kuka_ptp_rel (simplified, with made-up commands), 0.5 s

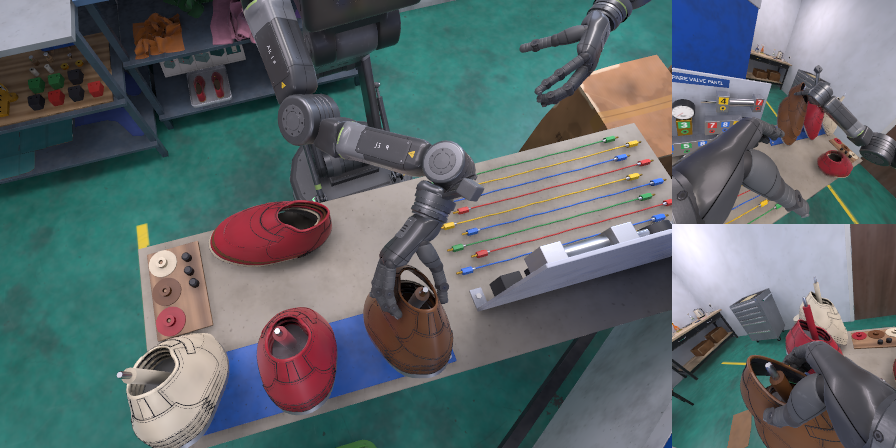R joints 65 1 -41 61 -24 -92 136, 720 -160 336, 85 -4 -53, -4 -100 1, 63, tips 17 6 125, 21 82 126, 4 85 126, -13 88 122, -29 106 101. L joints 32 81 -26 116 130 -44 18, 392 217 378, -19 -83 -53, -96 26 -7, 96, tips 16 12 123, 21 -102 125, 3 -106 126, -13 -107 122, -27 -102 104. Torso joints 339. Base. Camera 808 -312 993, -37 10 -92, 33 94 -2

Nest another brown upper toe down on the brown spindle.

R: PTP_REL {A1 -4.48, A2 0.25, A3 -1.49, A4 -0.96, A5 -3.97, A6 4.49, A7 6.69}
R: GRIP(58.2)
R: SET_thumb({thumb_x -1.2, thumb_y 2.2, thumb_z -0.9})
R: SET_ring({ring_x 0.2, ring_y -0.1, ring_z -0.1})
L: PTP_REL {A1 0.10, A2 -0.15, A3 -0.04, A4 -0.15, A5 -0.11, A6 -0.14, A7 0.05}
